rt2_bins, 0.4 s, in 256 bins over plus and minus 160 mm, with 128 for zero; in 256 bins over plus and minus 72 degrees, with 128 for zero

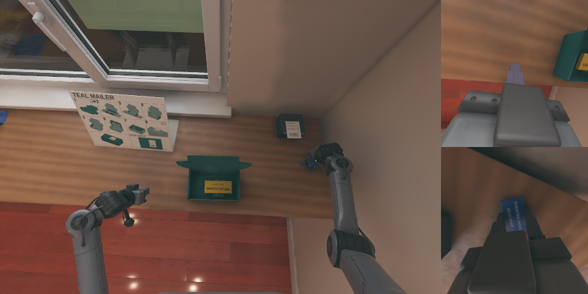R 481 -471 758, 9 -17 -98, -88 -48 0, 43. L 324 324 841, 33 -14 -93, -7 -99 13, 0. Base. Head 0 69. Camera 216 0 1645, 36 0 -93, 0 -100 0

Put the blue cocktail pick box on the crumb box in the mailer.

0 128 128 147 128 128 128 164 128 128 128 128 128 128 252 128 128 128 128 128
